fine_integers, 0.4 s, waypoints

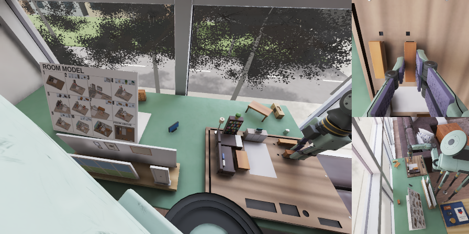R 664 -198 64, 0 1 -100, -91 -42 0, 17. Base. Head 34 48. Camera 221 44 515, 55 37 -74, 56 -83 0
66353,-19778,6390,-26455,16912,106,1671,0,0,0,5937,8379

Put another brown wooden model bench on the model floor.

66316,-19717,5692,-26455,16912,110,0,-12,-10,1,5909,8371
